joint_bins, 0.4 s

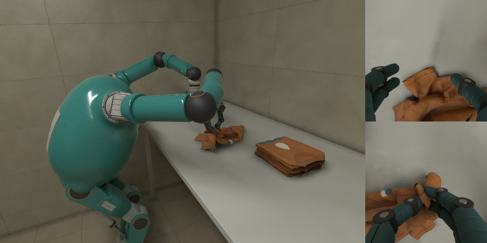R joints 95 86 -52 118 101 -97 -123, 447 -275 119, 0 0 -100, -100 0 0, 0, tips 0 -9 147, 12 4 148, -12 7 147. L joints 138 36 -96 91 -66 76 90, 472 -42 106, 0 1 -100, 98 20 0, 77, tips 0 46 146, 12 -48 147, -12 -48 147. Torso joints 375. Base. Camera -21 -1042 490, 36 87 -34, 91 -40 -5

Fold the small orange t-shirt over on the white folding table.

128 128 128 128 128 128 128 0 128 128 128 128 128 128 128 128 128 131 115 127 120 129 126 153 120 128 127 128 128 133 128 128 133 128 128 128 128 128
